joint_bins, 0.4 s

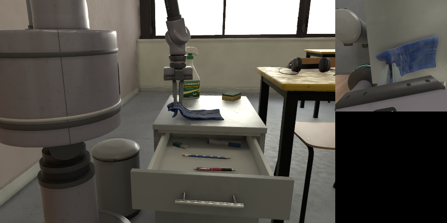R joints -17 64 100 -5 18 126, 456 134 171, 0 0 -100, 92 -39 0, 10. Torso joints 97. Camera -68 -812 430, 43 86 -26, 89 -45 -1

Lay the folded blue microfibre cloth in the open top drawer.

139 95 130 119 166 109 17 128
